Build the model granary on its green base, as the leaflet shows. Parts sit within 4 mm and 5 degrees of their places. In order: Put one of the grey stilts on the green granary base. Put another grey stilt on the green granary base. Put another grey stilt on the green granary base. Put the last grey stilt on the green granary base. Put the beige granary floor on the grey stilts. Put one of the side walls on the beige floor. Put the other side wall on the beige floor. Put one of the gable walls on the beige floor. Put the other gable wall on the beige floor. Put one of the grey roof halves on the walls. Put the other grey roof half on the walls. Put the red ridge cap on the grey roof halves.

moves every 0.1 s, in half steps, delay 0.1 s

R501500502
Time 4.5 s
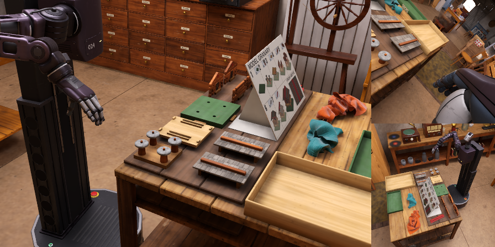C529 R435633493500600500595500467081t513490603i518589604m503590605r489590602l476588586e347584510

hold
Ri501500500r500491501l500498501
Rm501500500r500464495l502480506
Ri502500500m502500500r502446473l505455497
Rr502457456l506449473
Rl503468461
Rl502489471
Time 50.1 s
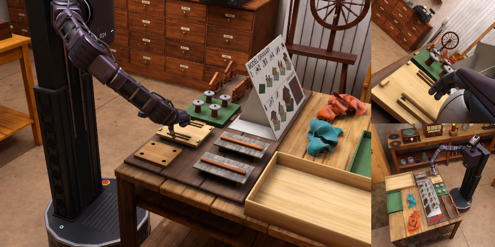C529 R498677553514596526545471585048t513509604i520569605m505570605r492534555l482533550e433601526

R499524504t500505500i500494500m500494500
R498512501i500490500m500489500
Rt500505500i500495500m500495500
Rt500504500i500495500m500494500
Rt499500500i500499500m500498499
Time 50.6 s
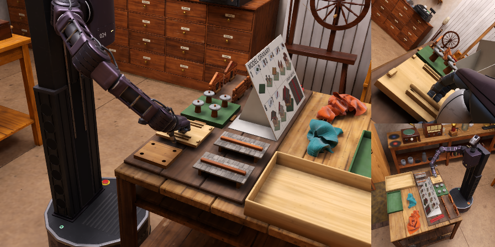C529 R498683553514596526545471585037t513513605i520562605m505564606r492534555l482533550e435605527

R499502502t500508499i500495499m500495498r500500499
Rt501516497i499492498m500491497r500500497l500500498
Rt502521495i499489498m500491498
R499500502l501500498
R499488502t502521495i499488497m500490498r500500498l501500498
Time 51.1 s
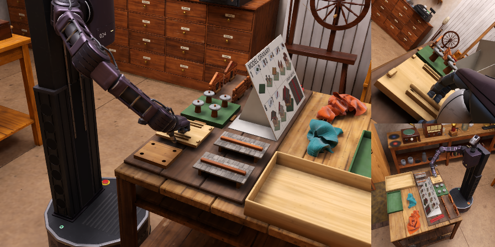C529 R498683553514596526545471584033t513516604i520561605m505562605r492534553l482533548e435605527

R499472502i499487497r500500498
R500448506r500500498l500500498
R503432513r500500498l500500498e483462485
R515430531
R526438548r500500498l500500498
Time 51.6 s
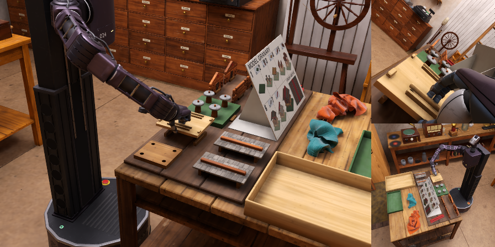C529 R499672555514596525545471585032t513516604i520560605m506561605r492533550l482533545e432599525

R537460570
R542484582
R545494587
R547498589t503521495r500501499l500501499
R545500588
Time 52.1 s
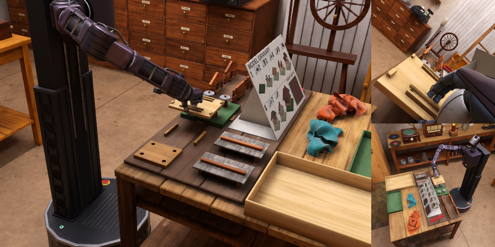C529 R510665575513596525545471585032t513516604i520560605m506561605r492533549l482533544e441593529

R545500587
R544500582
R538502574m499491497r499501499l500501500
R527504555
R517504536
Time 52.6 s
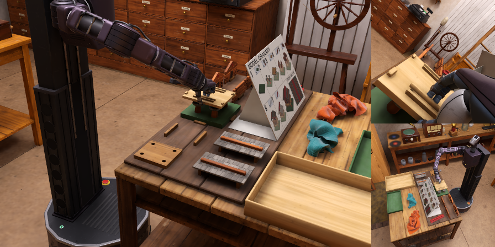C529 R522666596513596525545471585032t513516604i520560605m506561605r492535547l482535543e456595542

R507502519
hold
hold
hold
R501506502501500496500
R502514501
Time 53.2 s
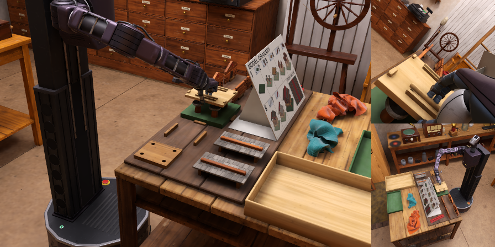C529 R524666599514596525545471585032t513516604i520560605m505561605r491535547l482535543e459596545

R502516501499500496500
R499512502
R497512503500500500500
R499510504
R499506502
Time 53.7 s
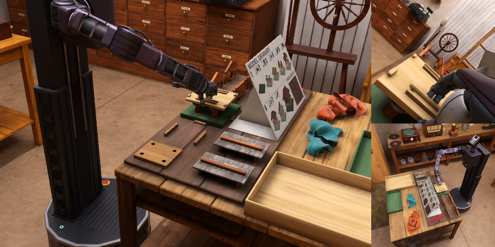C529 R524670599516595525544470585032t514516604i520560605m505561605r491535547l482535543e458600545

R499500502
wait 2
Rt500511498i499494499m500496499
Rt499500500i500499500m500499500
Rt500498500i500502500m500502500
Rt500496500i500504500m500504500
Rt500494500i500508500m500507500r500500501l500500501
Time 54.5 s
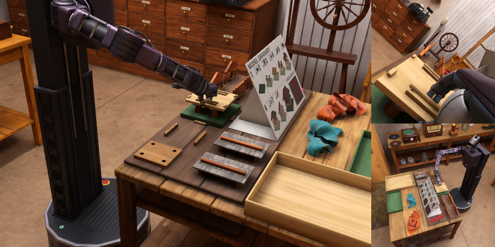C529 R524671599516595525544470585036t513514605i520562606m505562605r491535547l482535543e459600545

R499500504m500506500r500499505l501498502
R499500504t500498500i500504500r500499504l500499503
Rl501498504
R498488501t500511500i500489500m500491500r500500505l500499505
R495470497t500505500i500498500m500498500
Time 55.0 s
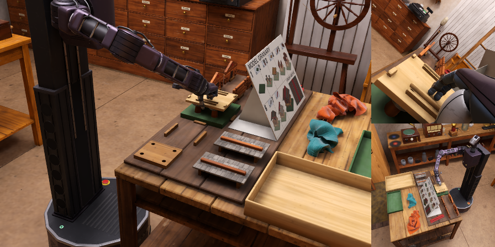C529 R524671599516595526544470585047t513509605i520569606m505569605r491534551l482533547e458601545

R495454488499508502500t500511499i499496499m500495499r500500502l500500501
R496444482498524506500t500504500i500495500m500495500r500500501l501500501
R498450477498538508500i500495500m500495500
R499470471497548510500t500501500i500496500m500496500
R500486467499554512500t500508499i499497499m500497499
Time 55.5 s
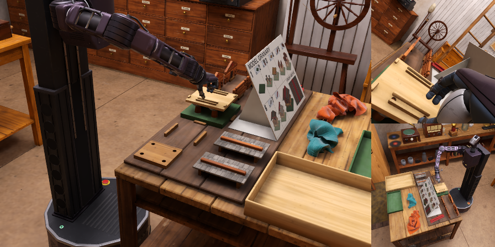C529 R524659594517596521562473573028t513519605i520559606m505560605r491534555l482532550e455588541

R501494465499556512500t499500500i500499500m500499500
R501498465497556512500t500507498i500496499m500496499r500500499l500501499
R500500467497554512500t500497500i501500500m500500501r501500500l500501500
R500498467497556512500i500501500
R503498466495556511500r500500501l500500501e511470522
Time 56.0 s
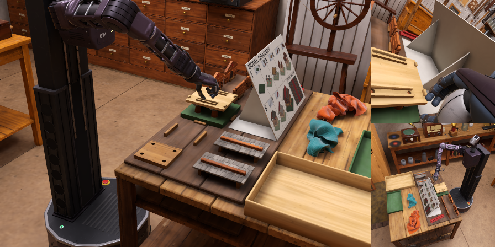C529 R524658583514598512593483531021t513523604i520556605m505557605r492534555l482533550e455576543

R503498466495556511500m500501500e507486512
R501498465497554512500e505498505
R501498465497554512500e504508501
R503500466497556512500e502522494
R502502469497552510500e502532492
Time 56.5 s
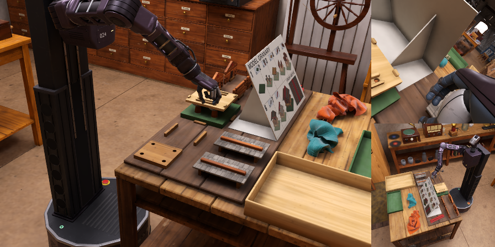C529 R525658572507600503598494479025t513520604i520558605m505558605r492534556l482533550e457572545

R501504471497546510500e500532492
R500508477498538508500e505534497
R500516485498526506500e504530499
R500516494499514502500e506524502
Re502508501
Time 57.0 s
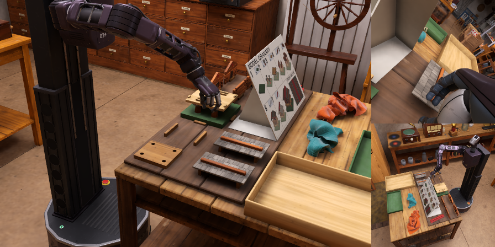C529 R525661566500600501585500447025t513520604i520558605m505558605r492534556l482533550e457581544

hold
hold
hold
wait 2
B500506501
B501516502
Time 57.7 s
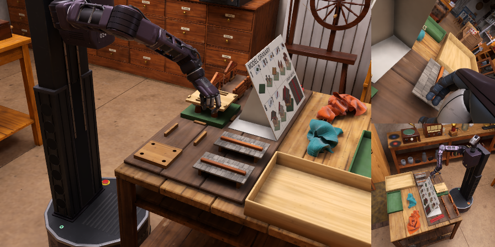C529 R525662566500600501584500446025t513520604i520558605m505558605r492534556l482533550e458582544

B501527504
B502538506
B502547507
B503555508
B502560509
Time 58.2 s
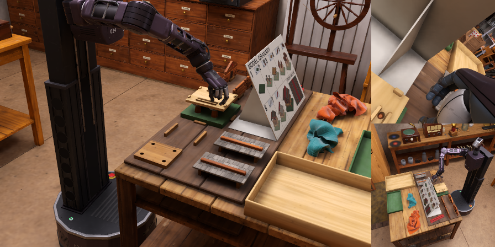C529 R535662586500600501585500448025t513520604i520558605m505558605r492534556l482533550e467582560

B502564510
B503565510
B503565510
B503563509
B502559509
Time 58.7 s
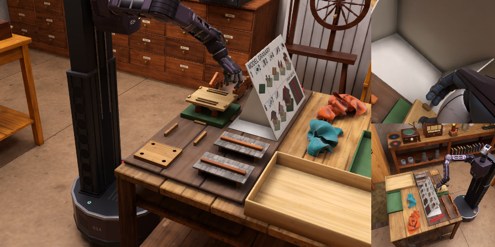C529 R551662623500600501587500451025t513520604i520558605m505558605r492534556l482533550e484582594

B502553508
B502545507
B502536505
R499500498500500500500 B501525504
B501514502
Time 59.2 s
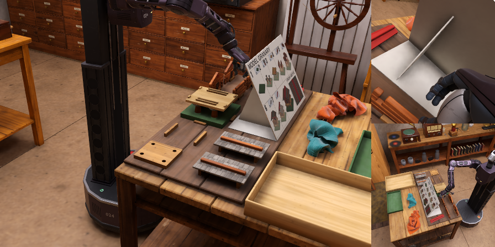C529 R562662650500600500588500453025t513520604i520558605m505558605r492534556l482533550e496582621

hold
hold
hold
hold
hold
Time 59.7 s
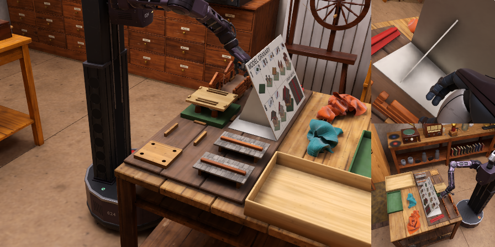C529 R563662651500600501588500453025t513520604i520558605m505558605r492534556l482533550e498582625

R498514506e499520496
R498532501e500542494
R498544499
R499548502
R499542504
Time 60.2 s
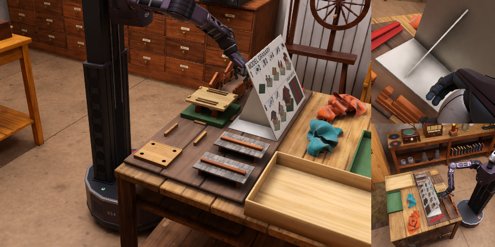C529 R563669652500600500588500453025t513520604i520558605m505558605r492534556l482533550e498589624

R497530503t500504500i500496500m500495500
R498516501
Ri500496500m500495500
Rt500503500i500496500m500494499
Rt500503500i500496500m500495500
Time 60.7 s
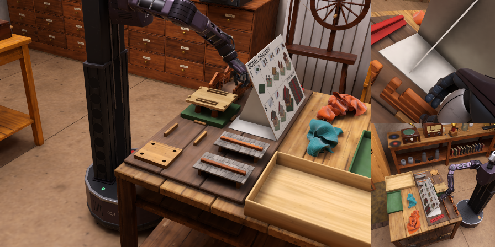C529 R563675652500600500588500453017t513524604i520554605m505553605r492534556l482533550e499594625

Ri500496500m500495500
Rt500503500i500495500m500495500
Rt500503500i500495500m500495500
Rt500499500i500495500m500499500
Ri500495500
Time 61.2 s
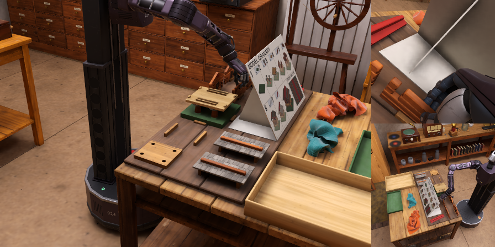C529 R563675652500600500588500453008t513527604i520547605m506547606r492534556l482533550e499594625

Rt500503500i500499500m500498499
Rt500509498i499499499m500495498r500500498l500500499
R499496504t501512497i499498498m499494498l500500498
R499482504i499496498r500500497l501500498
R498460501l501500498
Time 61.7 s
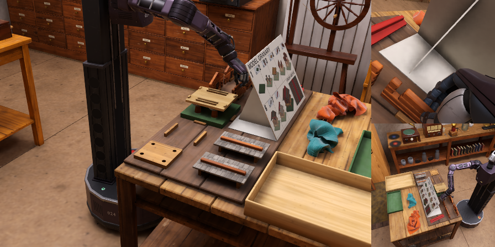C529 R563674652500600500588500453006t513527604i520546605m505546606r492534554l482533549e499594625

R496434499498498499500m500494497r500500498l501500498
R491414494500492500500r500500498l500500498e479434478
R478410473502474501500
R462418455501458502500t500510497r500500498l500500498
R452444440501448502500e407474421
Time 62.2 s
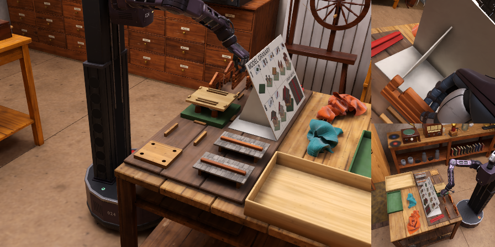C529 R560655648500600501594500466006t513527604i520546605m506545606r492534551l482533546e493581619

R450472437502442501500r500500498l500500498e407506428
R450490437504440501500e409516439
R452498438501440502500e418524451
R454500438502442501500r500501498l500501499e425528462
R452500438502444501500e435536470
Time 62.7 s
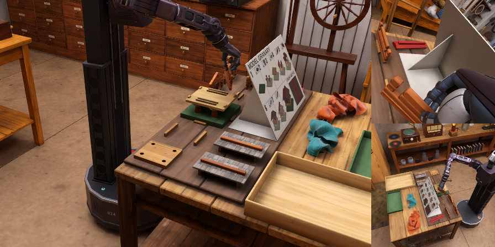C529 R547649630498600502598502519006t513527604i520546605m506545606r492534549l482533544e469581601

R452500438500442500500e448544478
R450500439502440501500e460540485
R450500439502440501500e475526491
R452500440502440501500r499501499l500501499
R457500445502444501500
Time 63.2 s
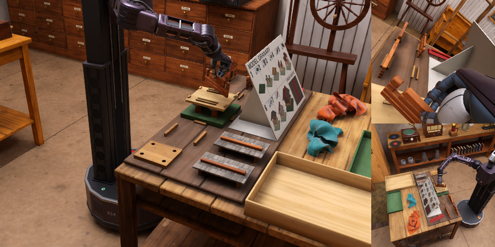C529 R533649612496600503574501567006t513527604i520546605m506545606r492534548l482534543e456590596

R460504454502452501500
R470508465500464500500e516504502
R483512479499476502500
R492508492499488502500
hold
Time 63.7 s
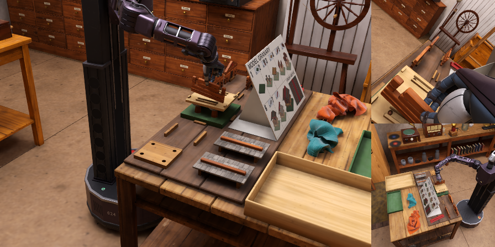C529 R526652601495600503548499588006t513527604i520546605m506545606r491535547l481535543e458593596

hold
R497504505496490499500
R495512505493482496500
R497516503
R499514504
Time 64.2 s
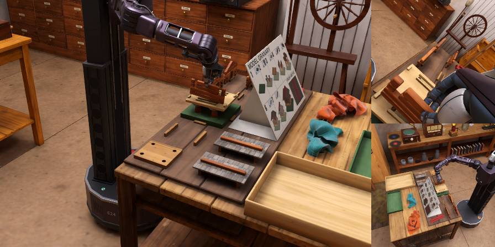C529 R525654601496600500540501592006t513527604i520546605m506545606r491535547l481535543e459593596

R499508502
R502502501
R502500501
R501500502499500498500
R499502504497498495500
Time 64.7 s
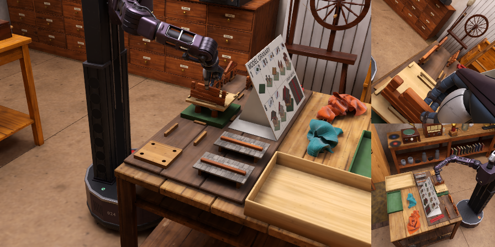C529 R526656601497600500540501592006t513527604i520546605m506545606r491535547l481535543e459595597

R495504505497500495500
R493504504497500495500
R493502504497500495500
R497500505
hold
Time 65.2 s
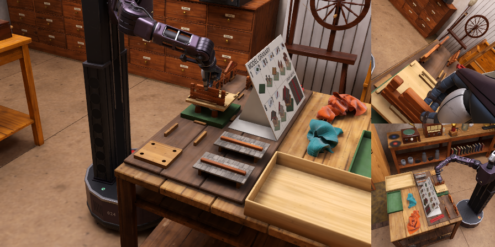C529 R525657601501600498540502592006t513527604i520546605m506545606r491535547l481535543e456595596

hold
Rt499507498i499497499m499495498r500501500
Rt500502500i500499500m500498500
Rt500499500i500501500m500501500r500499500
Rt500497500i500503500m500503500r500499500
Rt500495500i500505500m500505500
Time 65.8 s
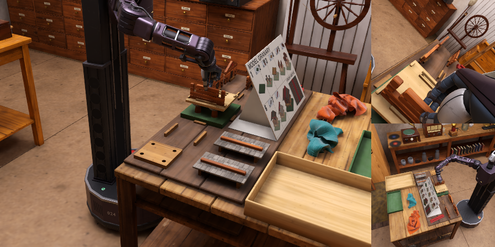C529 R525657602501600498540502592008t513526605i520547605m506546606r491535547l481535543e456595596

Rt500494500i500508500m500510499r500499503l500499503
Rt500498500i500506500m500508499
Rt500501500m500505500r500499506l501498505
R499496502t500499500i500504500m500504500l500500503
R499478502t500499500
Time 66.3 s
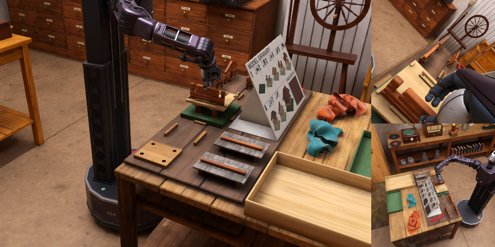C529 R525657602501600498540502592021t513522605i520555605m506556605r491534552l482533547e456595596

R502460509500502500500r500500502l500500501
R517452536500516500500r500500502
R539456564501534498500e497474497
R557472588501548498500l501500501e512476503
R566492602500554500500
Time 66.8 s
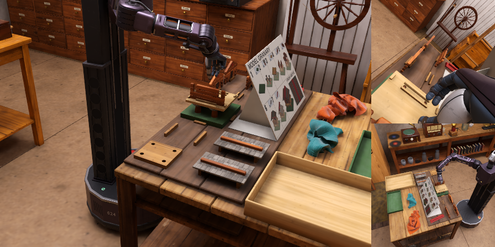C529 R531647611501600497556502583025t513521605i520558605m506558605r491533555l482533548e455590595

R571500608501556498500e547472517
R570502610502558499500l500500501e566462526
R566504602502556499500
R563508599501552498500l500499501e582478542
R563516599501552498500e586508550
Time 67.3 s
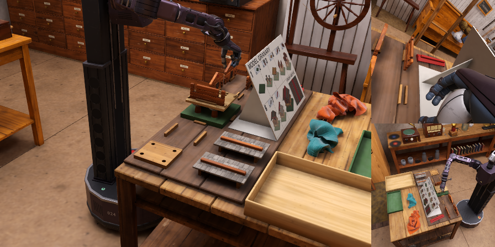C529 R549647639500600498590501544025t513521605i520558605m506558605r491533555l482533550e470582601

R567522605501556498500e597522565
R571526606501558498500e599526580
R571530608501560498500e600532599
R571532608501560498500
R569532607501558498500
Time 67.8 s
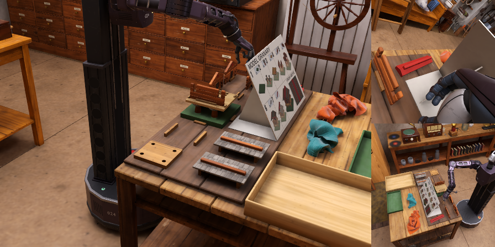C529 R568654667499600499600501493025t513521605i520558605m506558605r491533555l482533550e496586621

R561536597499552498500
R553538582499546498500
R535538557501532498500
R515538529501516498500
R502528507498506499500e500530523
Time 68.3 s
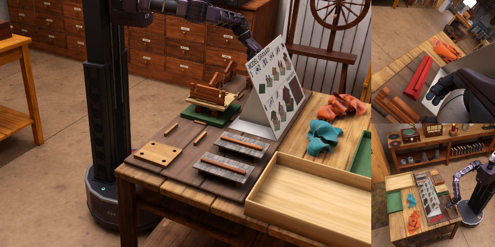C529 R582664688500600500589500455025t513521605i520558605m506558605r491533555l482533550e511599654

hold
hold
hold
R499516502501502498500e497522503
R502532501e492540506
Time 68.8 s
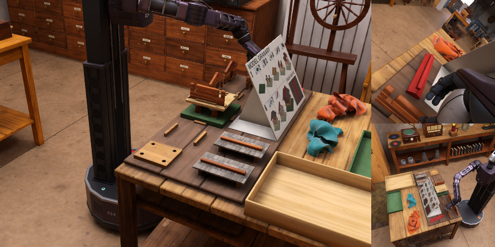C529 R582667688500600499589500454025t513521605i520558605m506558605r491533555l482533550e511602657

R500538500e492542508
R498534499500500500500t500506500i500495500m500495500e492536506
R498520499e495522505
Ri500495500m500495500
Rt500505500i500495500m500495500
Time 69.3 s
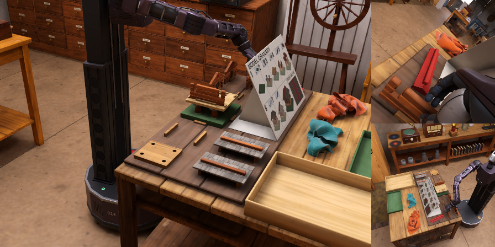C529 R582675688500600500588500453016t513525605i520554605m506554605r491533555l482533550e509612658

Rt499505500i500495500m500495500
Rt499505500i500495500m500495500
Rt500505500i500494500m500495500
Rt500503499i500499500m500499500
Rt501508497i499497498m499498498r500500499l500500499
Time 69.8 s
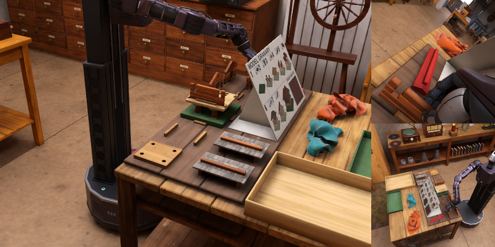C529 R582675688500600500588500453007t512529606i520548606m506549606r491533555l482533550e509612658

Rt501511496i499496498m499497498r500500497l501500498
R498498501
R498482501i499495498m500495498l501501498
R498464501i499494498r500500498l501500498e501490488
R498442501r500500498
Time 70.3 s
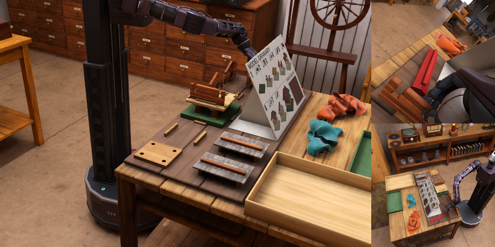C529 R582673688500600500588500453006t513530605i520549605m505549605r492533552l482533548e510611658

R495426497500496500500r500500498l500500498
R483414479502482501500e496446437
R468412458502470501500r500500498l500500498e481438406
R455434436502458501500e462448386
R447464426501448502500
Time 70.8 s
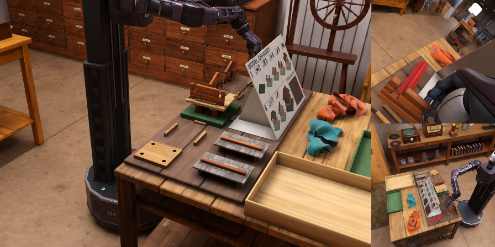C529 R578652682501600501595499468006t513530605i520548605m505549605r492533550l482533545e508600644

R444486423501446502500
R443496425502446501500r500501499l500501499
R443500425502444501500
R445502425503446503500
R446502424503446503500
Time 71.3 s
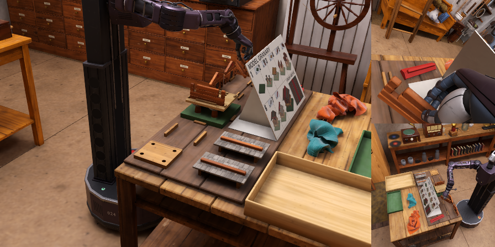C529 R563649660499600502598501518006t513530605i520548605m505549605r492534548l482534544e490596615

R446502424502446501500r500501499l500501499
R446500424502446501500
R445500425502446501500
R447502426502446501500
R447502428501446502500r499501499
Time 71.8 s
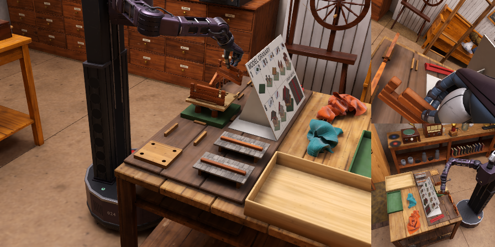C529 R548650639497600503577500564006t513530605i520548605m505549605r492535547l482535543e471597602

R451502435501452502500e478502490
R459504446500458500500e485502494
R473506462500470500500
R483512477499482502500
R492510492499492502500
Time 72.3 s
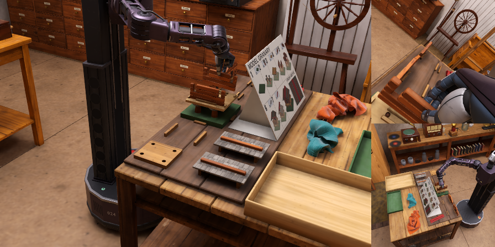C529 R537651623496600503549499587006t513530605i520548605m505549605r491536547l482535543e465599599

hold
hold
R497498503498500499500
hold
R499498502
